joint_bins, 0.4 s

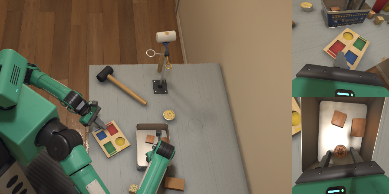R joints -46 63 43 121 -99 85 -42, 355 -519 790, 14 21 -97, 80 -60 -1, 64. L joints 42 7 -79 118 -148 64 17, 337 -223 792, 13 -75 -65, -99 -17 0, 0. Torso joints 538. Camera -261 -737 2368, 47 24 -85, 57 -82 8

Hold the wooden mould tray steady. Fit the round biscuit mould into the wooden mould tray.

128 128 125 127 127 126 128 22 126 129 127 126 127 125 127 0 128
